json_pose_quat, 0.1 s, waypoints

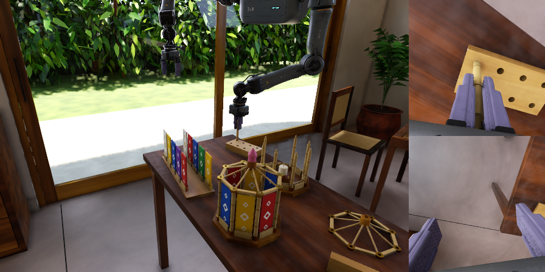R 310 -435 378, 0 0 -100, 0 100 0, 94. L 221 -31 119, 0 0 -100, 0 100 0, 11. Base. Camera 1378 627 600, -74 -56 -38, -61 79 1
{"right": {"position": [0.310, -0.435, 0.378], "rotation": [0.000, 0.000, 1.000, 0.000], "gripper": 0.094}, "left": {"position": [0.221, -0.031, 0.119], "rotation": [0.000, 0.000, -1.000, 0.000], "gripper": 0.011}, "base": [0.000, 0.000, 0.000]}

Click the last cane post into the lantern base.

{"left": {"position": [0.222, -0.028, 0.167], "rotation": [-0.001, -0.001, -1.000, 0.002], "gripper": 0.000}}
